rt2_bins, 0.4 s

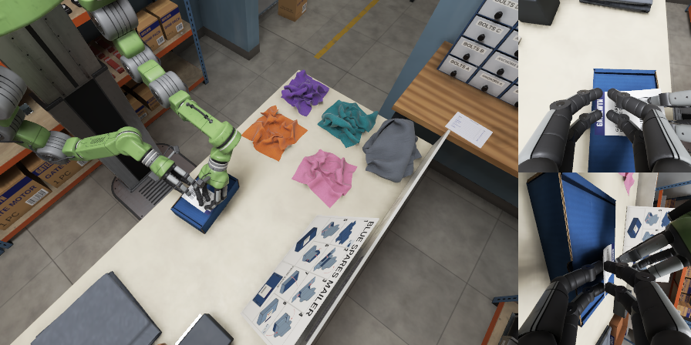R 527 -14 902, 86 10 -50, 50 6 87, 0, tips 19 -7 145, 18 5 146, -18 6 146, -18 -6 146. L 612 -13 910, 6 -56 -82, -99 -11 1, 6, tips 19 11 146, 18 -11 147, -18 -11 147, -18 11 147. Base. Camera 980 -160 1806, -30 34 -89, 78 63 -2

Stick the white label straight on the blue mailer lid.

0 128 128 128 128 128 128 255 128 128 128 128 128 128 128 128 128 128 128 128 125 128 111 127 128 128 243 128 128 128 128 128 128 128 128 128 128 128 128 128 128 128
